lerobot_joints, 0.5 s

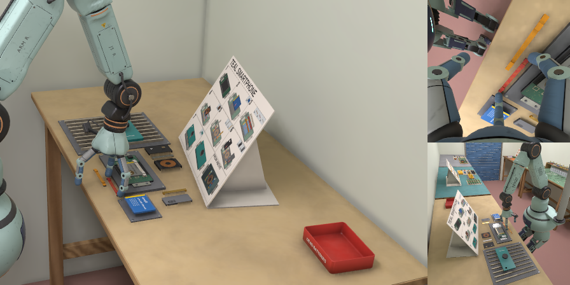R joints -10 18 133 1 32 10, 272 60 22, -20 0 -98, 98 -1 -20, 111, tips 0 -63 147, 55 32 147, -55 32 147. Torso joints 240. Base. Camera -189 -1517 907, 40 82 -42, 91 -41 7
{"j1.pos": -9.7, "j2.pos": 17.7, "j3.pos": 132.6, "j4.pos": 0.6, "j5.pos": 31.5, "j6.pos": 9.7, "grip.pos": 78, "thumb_x.pos": 0.0, "thumb_y.pos": -63.3, "thumb_z.pos": 147.1, "index_x.pos": 55.2, "index_y.pos": 32.1, "index_z.pos": 146.8, "middle_x.pos": -55.1, "middle_y.pos": 31.9, "middle_z.pos": 146.9, "t1.pos": 239.8, "forward.pos": 0.0, "left.pos": 0.0, "turn_left.pos": 0.0}

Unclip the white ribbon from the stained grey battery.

{"j1.pos": -11.0, "j2.pos": 15.6, "j3.pos": 128.9, "j4.pos": 0.6, "j5.pos": 37.3, "j6.pos": 11.0, "grip.pos": 76, "thumb_x.pos": 0.0, "thumb_y.pos": -60.3, "thumb_z.pos": 147.1, "index_x.pos": 52.8, "index_y.pos": 30.1, "index_z.pos": 147.3, "middle_x.pos": -52.6, "middle_y.pos": 30.4, "middle_z.pos": 147.4, "t1.pos": 239.8, "forward.pos": 0.0, "left.pos": 0.0, "turn_left.pos": 0.0}
